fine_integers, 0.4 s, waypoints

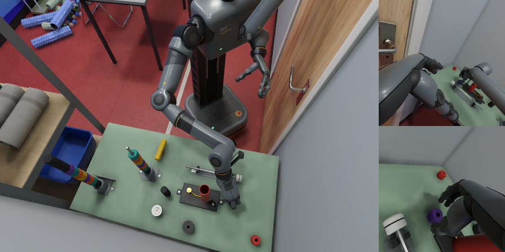R 684 -382 60, 3 -4 -100, 98 -22 4, 51, tips 17 13 124, 27 80 125, 6 81 124, -13 40 67. L 380 -99 265, 24 -83 -50, -97 -26 -3, 96, tips 17 13 122, 29 -106 123, 6 -107 125, -18 -107 121. Base. Camera 787 -549 1051, -43 16 -89, 49 87 -8
68426,-38169,5982,24132,19382,19,5140,1672,1287,12369,2661,8046,12480,560,8108,12435,-1309,4005,6664,38045,-9907,26465,18165,-14191,10790,9600,1684,1262,12196,2906,-10595,12350,560,-10687,12460,-1799,-10704,12098,0,0,0

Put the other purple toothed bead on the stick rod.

68612,-38485,4969,24129,19375,13,4264,1675,1760,12374,2651,7744,12482,560,7798,12448,-1311,4004,6674,38044,-9900,26469,18163,-14191,10792,9600,1683,1261,12197,2905,-10594,12350,560,-10686,12460,-1800,-10705,12098,2,-2,-3
